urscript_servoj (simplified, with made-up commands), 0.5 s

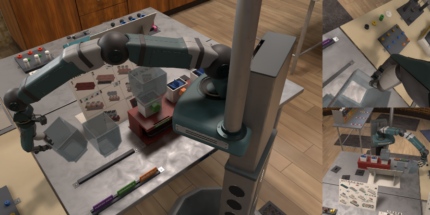R joints -40 67 51 60 -34, 556 399 968, -16 -57 -81, 22 78 -59, 0, tips 14 34 124, 19 47 124, 5 50 124. Torso joints 763. Base. Camera -217 823 1811, 40 -63 -66, -86 -51 -4
servoj([-0.7000, 1.1700, 0.8966, 1.0488, -0.5950])
rq_move(255)
set_thumb([0.014, 0.034, 0.124])
set_index([0.019, 0.047, 0.124])
set_middle([0.005, 0.050, 0.124])
set_torso([0.763])
set_base([0.000, 0.000, 0.0000])

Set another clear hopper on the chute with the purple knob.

servoj([-0.5968, 0.9225, 1.0477, 1.1105, -0.6155])
set_thumb([0.018, 0.054, 0.118])
set_index([0.020, 0.036, 0.119])
set_middle([0.005, 0.048, 0.122])
set_base([0.000, 0.000, -0.0004])
